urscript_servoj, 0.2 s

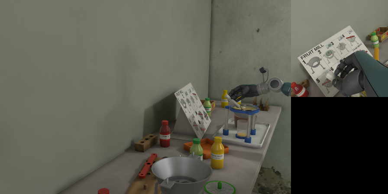R joints 46 34 -43 89 71 -36 50, 668 -12 232, 8 87 -48, 100 -5 8, 10, tips 17 34 124, 22 59 124, 1 61 126, -11 43 108, -26 52 107. Torso joints 733. Base. Camera -640 843 540, 94 -27 -20, -28 -96 -1
servoj([0.8077, 0.5976, -0.7429, 1.5460, 1.2368, -0.6295, 0.8666])
rq_move(228)
set_thumb([0.017, 0.034, 0.124])
set_index([0.022, 0.059, 0.124])
set_middle([0.001, 0.061, 0.126])
set_ring([-0.011, 0.043, 0.108])
set_little([-0.026, 0.052, 0.107])
set_torso([0.733])
set_base([0.000, 0.000, 0.0000])

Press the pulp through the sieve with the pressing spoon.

servoj([0.7753, 0.5688, -0.7254, 1.6136, 0.8722, -0.6639, 1.1715])
rq_move(255)
set_thumb([0.017, 0.061, 0.112])
set_index([0.021, 0.052, 0.122])
set_middle([0.005, 0.044, 0.116])
set_ring([-0.012, 0.048, 0.113])
set_little([-0.026, 0.053, 0.107])
set_base([0.000, 0.000, 0.0001])
